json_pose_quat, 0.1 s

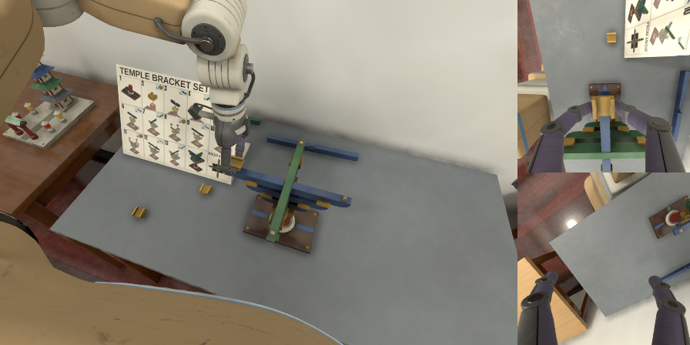R 353 -294 422, 0 0 -100, 49 87 -1, 126, tips 0 -74 146, 0 74 147. L 385 213 250, -1 0 -100, 100 8 -1, 25, tips 0 21 145, 0 -21 146. Base. Head 23 54. Camera 84 28 700, 53 23 -82, 39 -92 0
{"right": {"position": [0.353, -0.294, 0.422], "rotation": [0.002, -0.253, -0.967, 0.002], "gripper": 0.126, "thumb": [0.000, -0.074, 0.146], "index": [0.000, 0.074, 0.147]}, "left": {"position": [0.385, 0.213, 0.250], "rotation": [0.003, -0.678, -0.735, 0.002], "gripper": 0.025, "thumb": [0.000, 0.021, 0.145], "index": [0.000, -0.021, 0.146]}, "base": [0.000, 0.000, 0.000], "head": [0.398, 0.951]}

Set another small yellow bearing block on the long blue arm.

{"left": {"position": [0.385, 0.213, 0.245], "rotation": [0.003, -0.679, -0.735, 0.002], "gripper": 0.010, "thumb": [0.000, 0.010, 0.142], "index": [0.000, -0.006, 0.141]}}
